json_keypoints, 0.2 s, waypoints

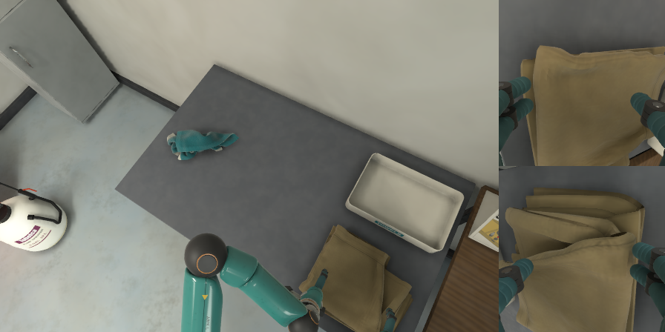R 429 -103 102, 45 -1 -89, -89 1 -45, 95, tips 0 -57 146, 12 56 147, -12 56 147. L 427 102 100, 44 1 -90, 90 0 44, 96, tips 0 57 145, 12 -56 146, -12 -56 146. Base. Camera 347 166 1170, 28 29 -92, 54 -84 -10
{"right": {"points": [374.1, -102.4, 208.5, 479.8, -103.8, 127.7, 377.2, -103.2, 75.5], "thumb": [0.0, -56.6, 145.5], "index": [11.5, 55.6, 146.7], "middle": [-11.5, 55.6, 146.8]}, "left": {"points": [374.1, 101.4, 207.4, 479.1, 102.2, 125.4, 375.5, 101.8, 74.2], "thumb": [0.0, 56.8, 145.3], "index": [11.5, -55.9, 146.2], "middle": [-11.5, -55.9, 146.4]}, "base": [0.0, 0.0, 0.000]}

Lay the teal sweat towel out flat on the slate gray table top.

{"right": {"points": [381.2, -102.2, 223.2, 482.6, -103.4, 137.1, 377.5, -102.5, 90.2], "thumb": [0.0, -56.8, 145.5], "index": [11.5, 55.5, 146.8], "middle": [-11.5, 55.8, 146.1]}, "left": {"points": [380.9, 101.9, 221.3, 481.8, 102.4, 134.5, 376.2, 101.9, 88.3], "thumb": [0.0, 57.4, 145.9], "index": [11.5, -56.2, 146.2], "middle": [-11.5, -55.5, 146.4]}, "base": [0.0, 0.1, 0.000]}
